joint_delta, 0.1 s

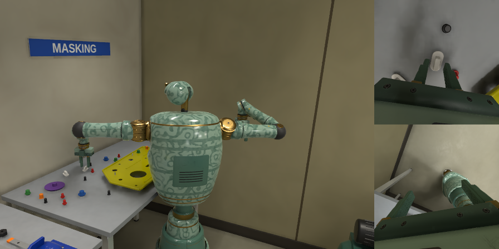R joints 134 100 -104 131 -137 145 -124, 284 -428 242, -1 0 -100, -98 -18 1, 110. L joints 97 81 -113 80 -109 80 -39, 408 578 37, 0 0 -100, -26 -97 0, 34. Torso joints 334. Base. Camera -1403 291 794, 95 -20 -26, -20 -98 3

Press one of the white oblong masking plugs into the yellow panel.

L486496499494510481504500 B500500500
